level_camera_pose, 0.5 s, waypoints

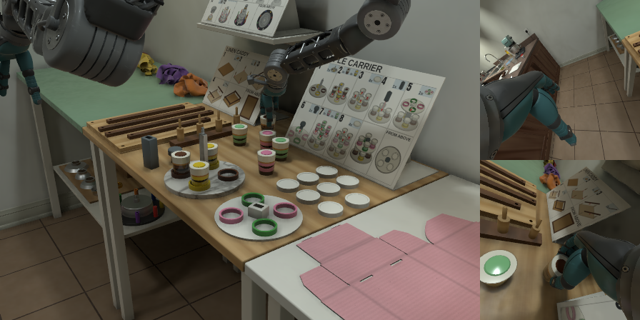R 84 493 1443, 1 100 0, -10 0 100, 40, tips 15 18 125, 24 73 125, 6 73 125, -10 40 63. L -462 269 959, 0 100 0, 87 0 -50, 96, tips 15 12 123, 21 -106 124, 4 -106 125, -13 -107 122. Base. Camera 551, 0 40 92, 100 1 0
R521623611501600500490500600040t500500500i500500500m500500500r500500500 L384567490500600500587500450096t500500500i500500500m500500500r500500500 B500500500

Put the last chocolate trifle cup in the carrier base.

R515606594501600500476500597025t502522495i499488497m500488496r500500495 L385567490
